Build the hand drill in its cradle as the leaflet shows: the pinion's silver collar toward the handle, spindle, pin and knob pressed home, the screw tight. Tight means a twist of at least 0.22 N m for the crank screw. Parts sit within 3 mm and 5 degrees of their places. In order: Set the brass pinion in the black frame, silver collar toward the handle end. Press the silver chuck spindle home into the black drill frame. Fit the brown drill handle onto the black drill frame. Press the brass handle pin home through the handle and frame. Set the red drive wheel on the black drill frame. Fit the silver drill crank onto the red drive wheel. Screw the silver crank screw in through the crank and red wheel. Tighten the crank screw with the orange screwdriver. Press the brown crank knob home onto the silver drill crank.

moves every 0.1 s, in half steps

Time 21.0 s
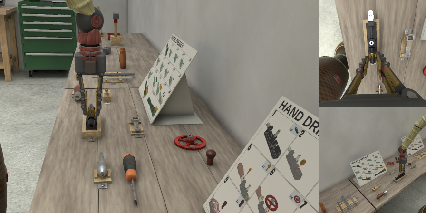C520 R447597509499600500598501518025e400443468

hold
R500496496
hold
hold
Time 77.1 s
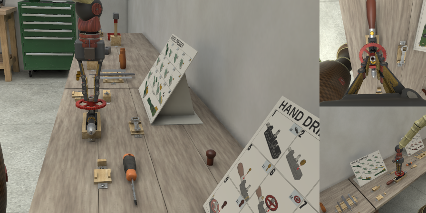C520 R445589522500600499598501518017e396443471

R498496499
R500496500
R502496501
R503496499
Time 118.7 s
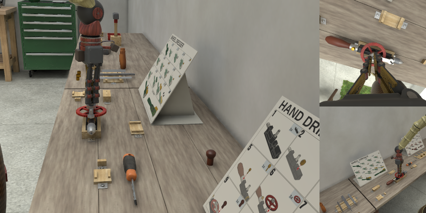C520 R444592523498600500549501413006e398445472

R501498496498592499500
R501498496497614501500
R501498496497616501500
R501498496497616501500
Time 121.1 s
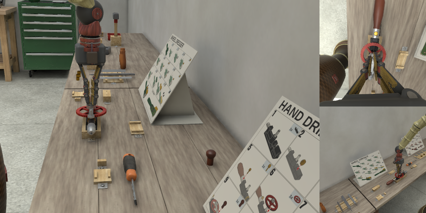C520 R444592522498600501594502533006e398444472

R500498500497614501500
R500498500497614501500
R500498500497606501510
R501498498498568499509
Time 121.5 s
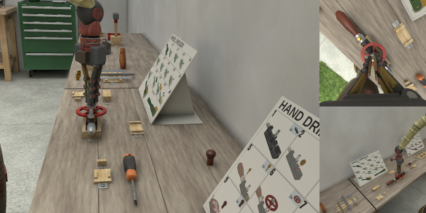C520 R444592523498600501589502454006e398444473

R501498498498526499500
hold
hold
hold
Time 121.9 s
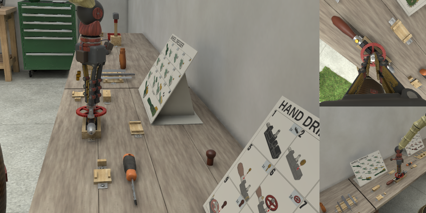C520 R444592523498600500583502444015e398444473

hold
hold
R499496497502476501500
R499492497502448501500
R500494496502416501500
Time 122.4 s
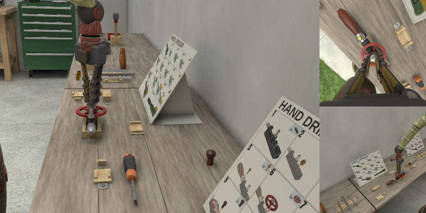C520 R444592523498600500591502459015e398444473

R500494496503392499500
R498496495503380499500
R497496497503378499500
R500498496502378501500
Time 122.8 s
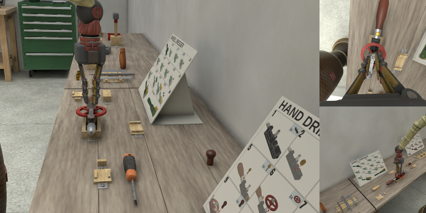C520 R444592522498600500587501550015e398444472

R501496496504378501500
R501496496504378501500
R500496496503378499500
R500498496503378499500
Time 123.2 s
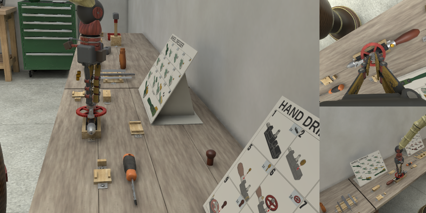C520 R445592522498600500515500599015e398444472

R499496497503378499500
R501496498502378501500
R501496498502378501500
R501498498504378501500
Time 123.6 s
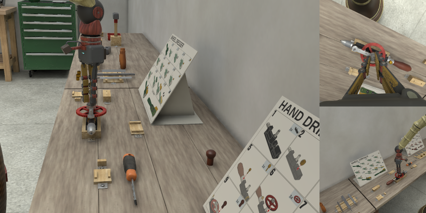C520 R445592522498600500433499574015e398444472

R501498498504378500500
R501498498503378499500
R501496498503376499500
R500496500502376501500
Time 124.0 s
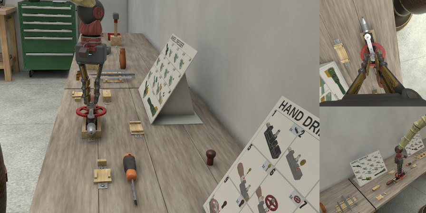C520 R445592522498600500400498504015e398444472

R498496499502378501500
R498498499504378500500
R499498497504378500500
R499496497503378499500
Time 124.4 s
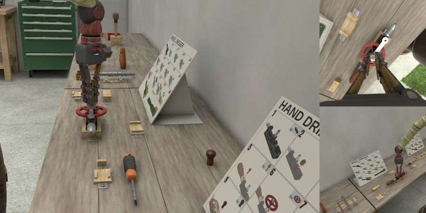C520 R445592522498600500443499418015e398444472

R498496499503378499500
R498498499503378499500
R499500497502382501500
R499500497502400501500
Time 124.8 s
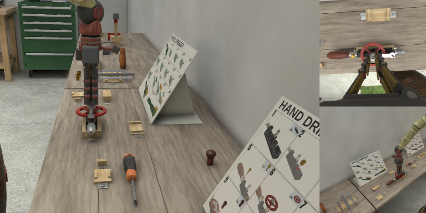C520 R445592523498600500516500401015e398445472

R499498497502424501485
R499498497502458501500
hold
hold
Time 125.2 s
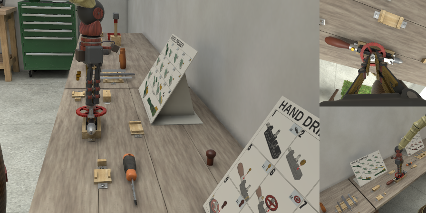C520 R445592523498600500550501413014e398445472

hold
hold
hold
hold
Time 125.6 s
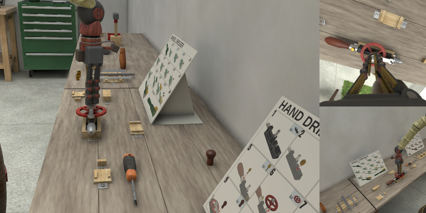C520 R445592523498600500549501413008e398445473

hold
hold
hold
hold
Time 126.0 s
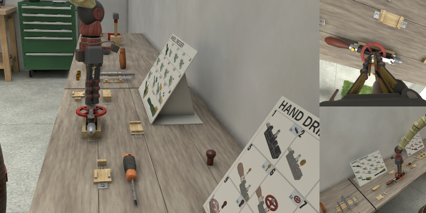C520 R444592523498600500549501413007e398445473

R501496498500548500500
R501496496498598499500
R501496496498620499500
R501496496498622499500
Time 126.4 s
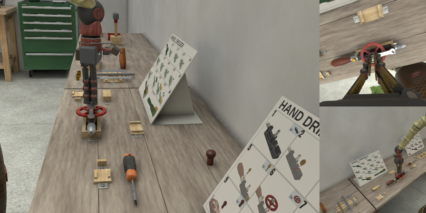C520 R445592523498600501484500401007e398445472

R501496496496624500500
R501496496496622500500
R500496496496622500500
R500496494498622499500
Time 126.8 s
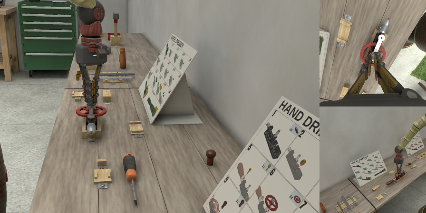C520 R445592523498600500419498441007e398445472

R500498496498622499500
R500498496496622500500
R498496495496622500500
R498496495497622501500
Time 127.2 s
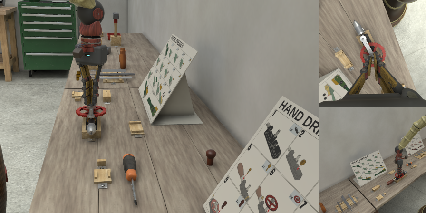C520 R445592522498600501407498537007e398444472

R498496495497622501500
R498496495496624500500
R497498497496624500500
R497498497497622501500
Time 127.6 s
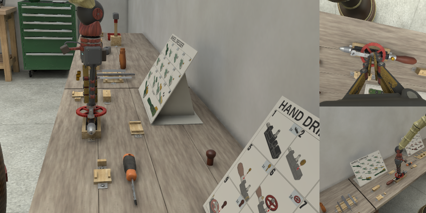C520 R445592522498600500471499596007e398444472

R497496497497622501500
R497496497497622501500
R497496497497622501500
R498496499497618501500
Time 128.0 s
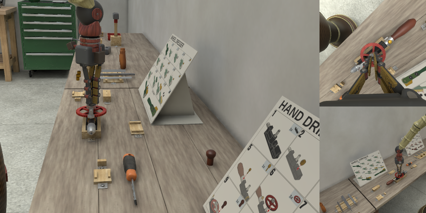C520 R444593522498600501556500583007e398444472

R498496499497590501500
R499496497497558501500
R499496497497544501500
R499496497498542499500
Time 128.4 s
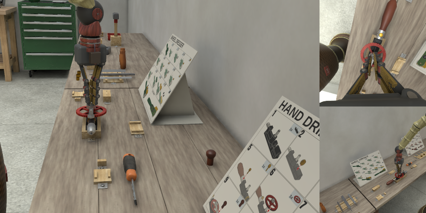C520 R444593522498600500587502550007e398444472

R499498497500540500500
R499498497500544500500
R499498497497572501500
R500498500497604501500
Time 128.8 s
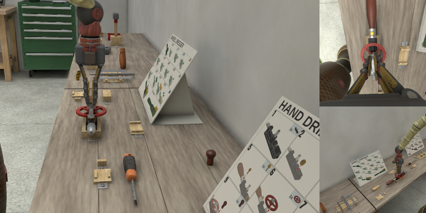C520 R444593522498600501600502507007e398444473

R500498500497620501500
R501498498497614501510
R501498498498572499508
R501496498498528499500
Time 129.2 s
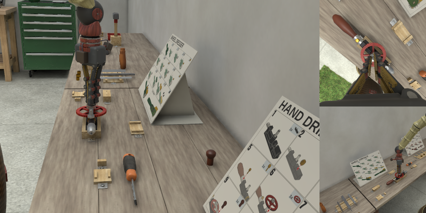C520 R444593523498600501583502445007e398444473

hold
hold
hold
R499498497
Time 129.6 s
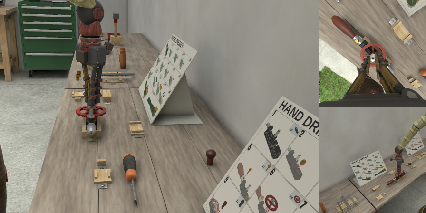C520 R445592523498600500583502444015e398444473

hold
hold
R499496497502476501500
R499494497502448501500
R499494497502416501500
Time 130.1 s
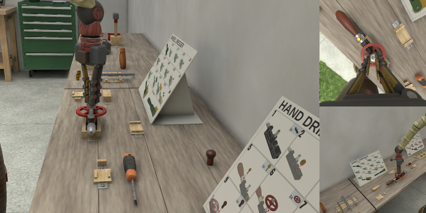C520 R444592523498600500592502460015e398444473

R500494496503392499500
R498496495503382499500
R498496495502378501500
R500496496502378501500
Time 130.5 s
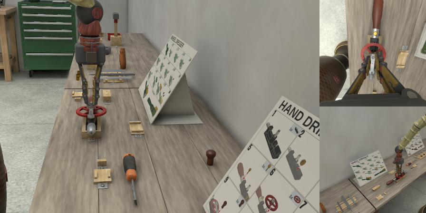C520 R444592522498600500591502541015e398444472

R501498496504378500500
R501498496504378500500
R500496496502378501500
R501496498502378501500
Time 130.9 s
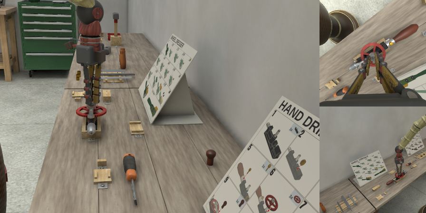C520 R445592522498600500526500597015e398444472

R501498498503376499500
R501498498504376500500
R500496496502378501500
R501496496502378501500
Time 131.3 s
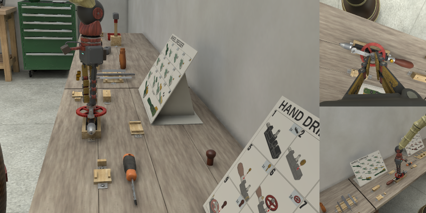C520 R445592522498600501449498586015e398444472

R501496498503378499500
R500498500504378500500
R498496499503378499500
R499496497502378501500
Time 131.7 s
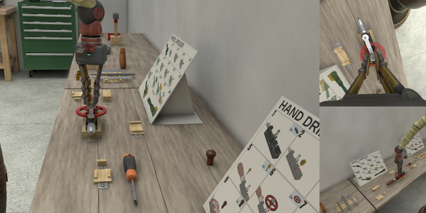C520 R445592522498600500400498504015e398444472

R498496499502378501500
R500498500504378500500
R500498500504378500500
R499496497503378499500
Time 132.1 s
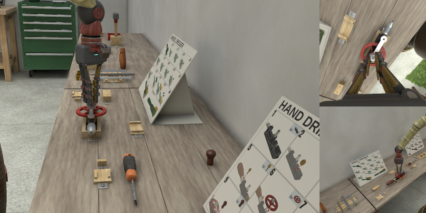C520 R445592523498600501427499432015e398445472

R499496497503378499500
R498498499503378499500
R498500499502380501500
R499500497502400501500
